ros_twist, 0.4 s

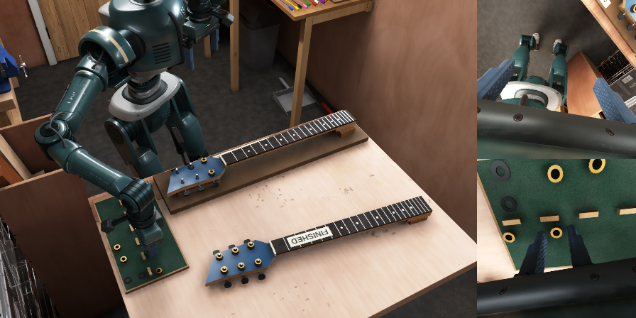R 460 -541 993, 0 0 -100, -92 38 0, 29. L 284 -52 1245, 0 0 -100, 0 -100 0, 110. Base. Camera 1033 -986 2036, -38 58 -72, 83 56 0

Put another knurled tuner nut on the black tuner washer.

right_twist: {linear: {x: 0.000, y: 0.000, z: -0.019}, angular: {x: 0.00, y: 0.00, z: 0.00}}
right_gripper: {position: 0.029}
left_twist: {linear: {x: 0.000, y: 0.000, z: 0.000}, angular: {x: 0.00, y: 0.00, z: 0.00}}
left_gripper: {position: 0.110}
cmd_vel: {linear: {x: 0.000, y: 0.000}, angular: {z: 0.000}}
